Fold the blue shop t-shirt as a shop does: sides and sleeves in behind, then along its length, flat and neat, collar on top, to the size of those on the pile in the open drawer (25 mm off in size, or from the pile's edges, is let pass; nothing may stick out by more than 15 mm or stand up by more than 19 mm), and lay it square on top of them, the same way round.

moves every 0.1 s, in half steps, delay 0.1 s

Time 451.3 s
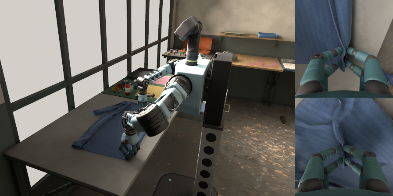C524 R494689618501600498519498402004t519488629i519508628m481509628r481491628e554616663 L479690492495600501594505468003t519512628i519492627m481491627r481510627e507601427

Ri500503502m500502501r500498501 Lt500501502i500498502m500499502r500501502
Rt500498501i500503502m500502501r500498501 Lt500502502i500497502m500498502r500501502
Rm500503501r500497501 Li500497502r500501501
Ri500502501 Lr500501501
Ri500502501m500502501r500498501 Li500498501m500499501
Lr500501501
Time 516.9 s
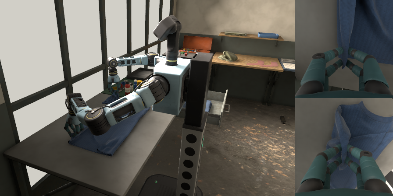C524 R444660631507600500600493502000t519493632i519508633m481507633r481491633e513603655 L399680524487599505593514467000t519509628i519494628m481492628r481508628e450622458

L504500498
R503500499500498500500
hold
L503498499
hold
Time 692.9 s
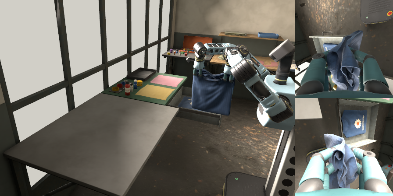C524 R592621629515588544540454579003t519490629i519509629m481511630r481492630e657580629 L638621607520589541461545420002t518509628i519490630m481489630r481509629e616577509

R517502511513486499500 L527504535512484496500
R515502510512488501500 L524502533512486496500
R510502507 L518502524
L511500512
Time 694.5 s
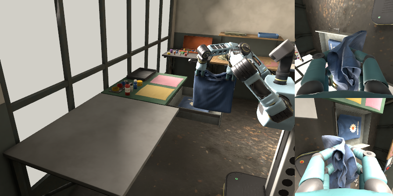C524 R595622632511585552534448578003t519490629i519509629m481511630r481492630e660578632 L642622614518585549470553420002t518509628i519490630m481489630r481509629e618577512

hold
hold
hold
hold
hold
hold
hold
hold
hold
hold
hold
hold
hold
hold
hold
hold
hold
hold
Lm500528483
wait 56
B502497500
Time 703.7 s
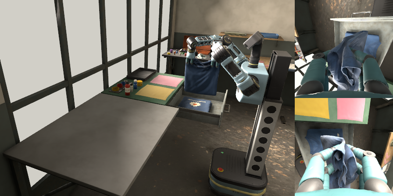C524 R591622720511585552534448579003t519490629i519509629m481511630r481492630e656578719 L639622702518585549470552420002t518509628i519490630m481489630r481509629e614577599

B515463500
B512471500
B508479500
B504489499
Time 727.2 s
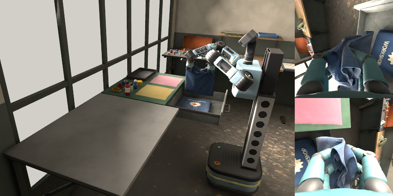C524 R604652773517571568536431563003t519490628i519509629m481511630r481492629e665598763 L651652755526572564473570433002t518508628i519490630m481489630r481508629e620595646

R500520493 L500520493
R498518492 L500518490
R496518485 L496518485
R494516477499500502500 L495516479499498502500
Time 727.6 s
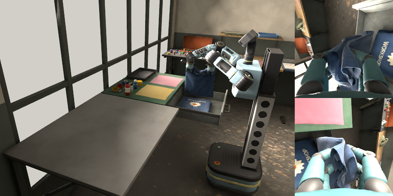C524 R604655773517571568536431563003t519490628i519509629m481511630r481492629e664599763 L651655754526572564473570433002t518508628i519490630m481489630r481508629e619595646

R491516467 L491514470
R490514462498500503500 L489514463497500501500
R488516458 L486516457497500501500
R486518457501500503500 L486518457
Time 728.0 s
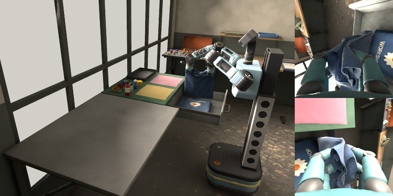C524 R603658768516572568537432563003t519490628i519509629m481511630r481492629e661600761 L649658750526573564473569433002t518508628i519490630m481489630r481508629e617594643

R486522457501500503500 L486522457
R486524457501500503500 L486524457
R486528457501500503500 L487528455
R487532455501500503500 L485530454
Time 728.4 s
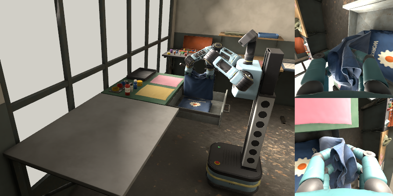C524 R600662762515572568538433563003t519490628i519509629m481511630r481492629e657602758 L647662743525573563473568432002t518508628i519490630m481489630r481508629e614592639

R485534454502500504500 L486534452
R485536454502500504500 L486536452
R485536454 L486538452
R486538452501500503500 L486538452
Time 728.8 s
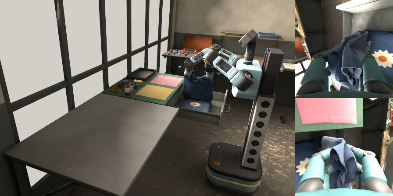C524 R597667755514572568540433562003t519490628i519509629m481511630r481492629e652604754 L644667736525573563473568432002t518508628i519490630m481489630r481508629e612591635

R486540452499500504500e469516467 L486540452
R486542452e469518467 L485542451
R486544452502498504500 L486544452
R485544454 L486546452
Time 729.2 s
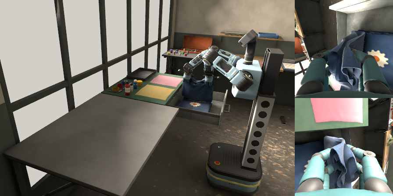C524 R595674748513572568541433563003t519490628i519509629m481511630r481492629e647607749 L642674729526573563473568432002t518508628i519490630m481489630r481508629e611590633

R487546455502498504500 L486548452
R487546455 L485548454
R489546456501500506500 L487548455
R488546458 L489546456
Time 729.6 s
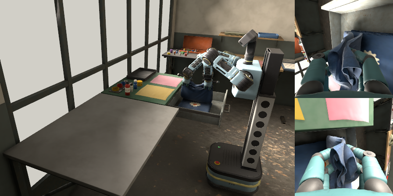C524 R592681741511571569541433562003t519490628i519509629m481511630r481492629e642612744 L639682722526573563473568432002t518508628i519490630m481489630r481508629e611590632

R489544459503500507500 L489546456
R490544462 L490546457500500500500e496510502
R490544462506500506500 L489546459
R490544462506500506500 L490546462503500499500
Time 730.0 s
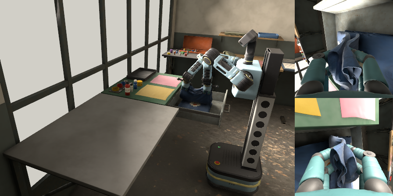C524 R590689735509571570544434561003t519490628i519509629m481511630r481492629e639617738 L637689716526573563473569432002t518508628i519490630m481489630r481508629e611590633

R490542462506500506500 L490544462
R490540464503500507500 L491544463
R491540467504500505500 L492540466503500499500e486524500
R491540467504500505500 L491540467e477530492
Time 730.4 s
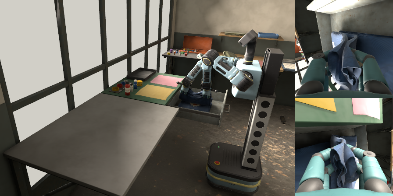C524 R588696729507569572546434559003t519490628i519509629m481511630r481492629e636622732 L635696710526572564473570433002t518508628i519490630m481489630r481508629e610593634

R492538468505500503500 L492538468e475536490
R492538468505500503500 L492538468503498499500
R493534471505500503500 L493534471e474534485
R493534471505500503500 L495532472504500498500e468540476
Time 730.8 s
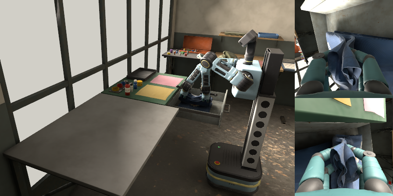C524 R587702724507567574547433557003t519490628i519509629m481511630r481492629e634628726 L634702705526571566473571434002t518508628i519490630m481489630r481508629e607597633

R494530474 L494528474504500498500e467538470
R492528476504500501500 L494528477e470540473
R496526478 L496526478503500499500e471538471
R495522479504502501500 L496522481503500499500e472538469
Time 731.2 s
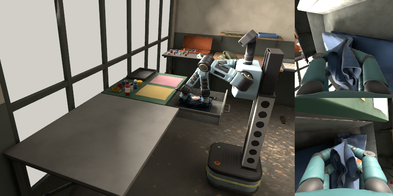C524 R585707720506566575548432555003t519490628i519509629m481511630r481492629e634633720 L632707701527569567474572436002t518508628i519490630m481489630r481508629e602603629

R496520481 L496520481504500498500e474538468
R497518483503502499500 L498518482504500498500e476536467
R497516483504500498500 L497516483e480534469
R497514486 L497514486503500499500
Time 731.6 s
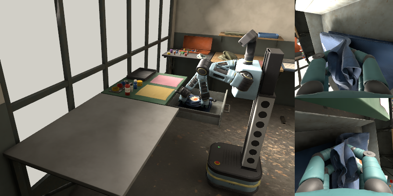C524 R584710718507564576548431554003t519490628i519509629m481511630r481492629e634637715 L631710698528568568475573437002t518508628i519490630m481489630r481508629e599608624

R500508490503500499500
hold
hold
L503500499
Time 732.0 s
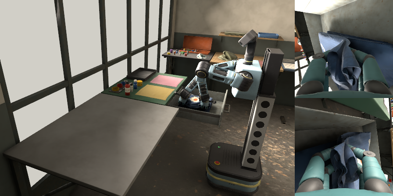C524 R584712716508563577548430553003t519490628i519509629m481511630r481492629e634638712 L631712697528567569475574438002t518508628i519490630m481489630r481508629e598610623

hold
hold
hold
R502500501
R502500504
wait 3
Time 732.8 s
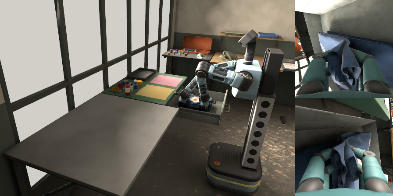C524 R584712716508563577548430553003t519490628i519509629m481511630r481492629e634638712 L631712697528567569475574438002t518508628i519490630m481489630r481508629e598610623

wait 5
R504498498 L504500501501500498500
R505498496501500498500 L507500500
R508498496 L508498498
R509498497m500472483 L509498497t500486493i500528483
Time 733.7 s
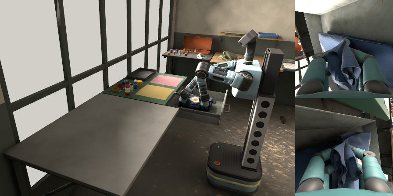C524 R584712716508563577548430553003t519490628i519509629m481511630r481492629e634638712 L631712697528567569475574438002t518508628i519490630m481489630r481508629e597611623

Rt500511496i500481490m500479489r500518490 Lt500491496i500521489m500521489r500482491
Rt500501500i500496498m500493497r500504498 Lt500500501i500506497m500507497r500497499
Rt500494502i500506501m500504500r500493501 Lt500507503i500495500m500496500r500507502
Rt500494502i500508501m500505500r500492501 Lt500508502i500493500m500494500r500508502
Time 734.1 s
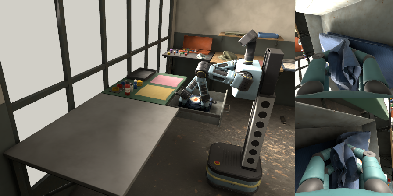C524 R585712716508563577547429553007t519488630i519511630m481512631r481489630e634638712 L632712697528567569475575438007t518511630i519488631m481488630r481511630e598610623

Rt500494502i500508501m500506500r500492501 Lt500507502i500493501m500494501r500508502
Rt500495501i500507501m500506501r500493501 Lt500506501i500494501m500494501r500507501
Ri500503500r500496500 L503498502t500503500r500504500
R503498502t500496500i500504500m500504500r500496500 Lt500504500i500496500m500495500r500504500
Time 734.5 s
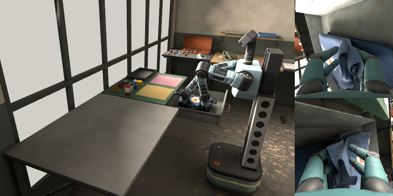C524 R585712716508563577547429552022t519481631i519519631m481519631r481481631e634638712 L632712697528567569475575438022t518519631i519481631m481481631r481519631e598611623

R505496503m500503500 L504496505m500497500
R507496504t500496500i500505500m500505500r500496500 L504496505t500504500i500495500m500495500r500504500
R507496504 L504496505
R507496504t500495500i500505500m500505500r500495500 L504496505t500505500i500495500m500495500r500505500
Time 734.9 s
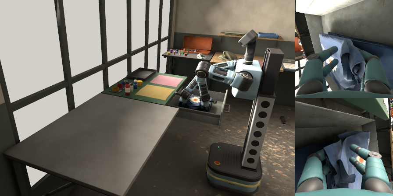C524 R586712716508563577547429552031t519477631i519523631m481523631r481477631e634638713 L632712697528567569475575438031t518523631i519477631m481476631r481523631e598610624

R507496504 L504496505
R506496506t500495500i500505500m500505500r500495500 L506496506t500505500i500495500m500495500r500505500
R506496506r500496500
R506496506 L506496506
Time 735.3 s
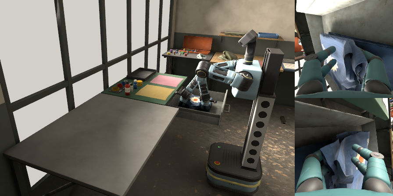C524 R586711717508563577547429553041t519471631i519528631m481528631r481472631e634637715 L633711698528567569475575438041t518529631i519472631m481472631r481528631e598610624

R507496504
R505496503 L504496505
hold
hold
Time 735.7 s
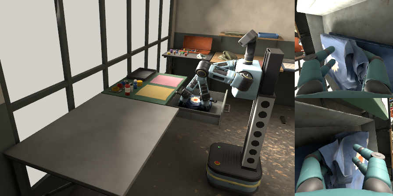C524 R587711718508563577547429553042t519471631i519529631m481529631r481470631e634636716 L633711699528567569475575438043t518530631i519471631m481471631r481529631e599609625

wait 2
R501498498499500502500 L502500497
R501498496 L499500494499500502500
R498498492496500502500 L498500492498500503500
R498500489 L498500489496500502500
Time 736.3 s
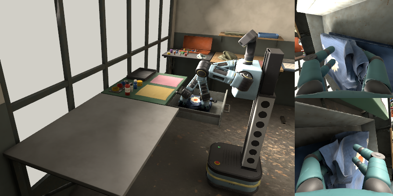C524 R587711717508563577548430553042t519471631i519529631m481529631r481470631e634636716 L633711698528567569475574438043t518530631i519471631m481471631r481529631e599609625

R497500486496498502500 L497500486496500502500e497496491
R497500486494498501500 L496500485495500504500e496498488
R497500486493498503500 L496500485493500503500
R496500485493498503500 L496500485493500503500
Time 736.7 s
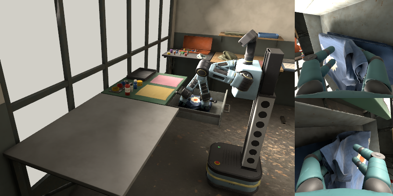C524 R586711715507566575548432555042t519471631i519529631m481529631r481470631e634636715 L632711696527569567474572436043t518530631i519471631m481471631r481529631e599608624

R496498485492498504500 L496500485493500503500e496496488
R497498483492496504500 L494502484492500504500e496496488
R497500483492496504500 L494502484492500504500
R497500486493496503500 L495502487492500504500
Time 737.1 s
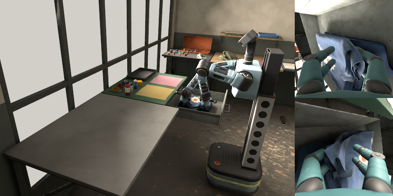C524 R585711712504569573548435559042t519471631i519529631m481529631r481470631e634635716 L631711694526572564473569433043t518530631i519471631m481471631r481529631e598607623

R497500486493498503500 L496500488491500503500e500494493
R499500487493498503500 L496500488e498496492
R500500490493498503500 L497500491493500503500e498498492
R500500490493498503500 L497500491e499496494
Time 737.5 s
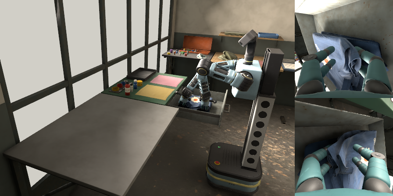C524 R584711710502571570548438562042t519471631i519529631m481529631r481470631e633635716 L630712692524575561472566430043t518530631i519471631m481471631r481529631e599605622

L499500494496500502500e499498497
Le499500497
hold
hold
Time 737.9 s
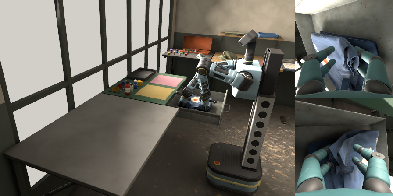C524 R584712710501573569549440563042t519471631i519529631m481529631r481470631e633634716 L629712691524576560471565429043t518530631i519471631m481471631r481529631e599605622

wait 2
R501498498 L501500498497500498500
R499500497497498501500 L498500496495500497500
R497500493 L497500493493502496500
R498500492494498501500 L496500492491502496500
